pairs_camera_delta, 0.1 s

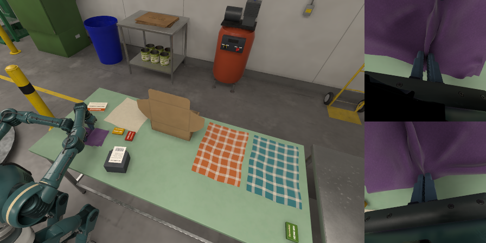R -662 48 1324, -2 67 74, -98 -16 12, 2. L -680 126 1250, 1 51 86, 98 16 -11, 9. Base. Camera 1857, 2 -68 -74

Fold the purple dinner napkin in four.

R: position x=+1 y=+3 z=+4 grip=+2 | L: position x=+0 y=+3 z=+4 rotation rx=-0.3 ry=-0.2 rz=+0.2 grip=-4 | base forward=+0 left=+0 turn_left=+0.0
